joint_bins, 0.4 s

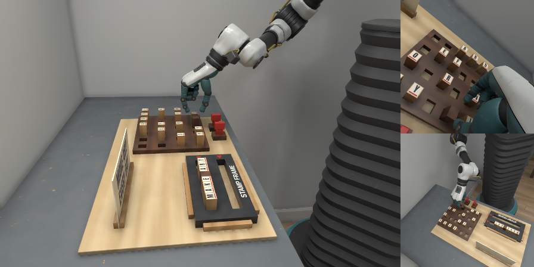R joints -16 42 100 7 -61 63, 359 -503 82, 0 0 -100, 71 -70 0, 17, tips 16 24 124, 15 69 126, 6 44 74, -10 40 66, -21 39 60. Torso joints 448. Base. Camera 968 -13 387, -71 -54 -45, -62 79 3

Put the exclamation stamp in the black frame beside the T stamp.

106 148 127 135 148 146 45 128 128 128 128 128 128 128 128 128 128 128 128 128 128 128 128 128 128 128
